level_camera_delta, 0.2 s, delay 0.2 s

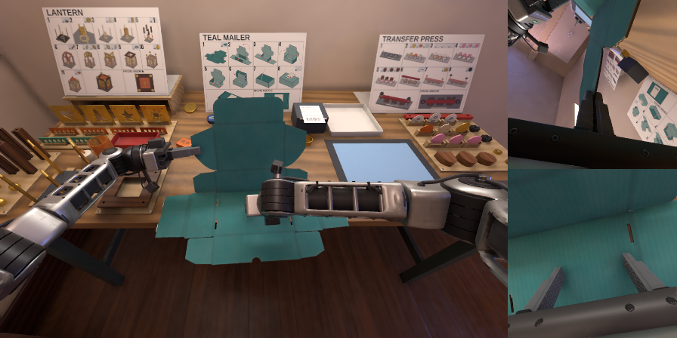R 35 499 303, -4 90 44, 100 0 8, 88. L -158 389 422, 98 0 21, -18 45 87, 2. Base. Head 3 48. Camera 1337, 0 74 67, 100 0 0

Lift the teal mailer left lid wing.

R502516503455501496500 L472510513489502502538 B500500500 E501500
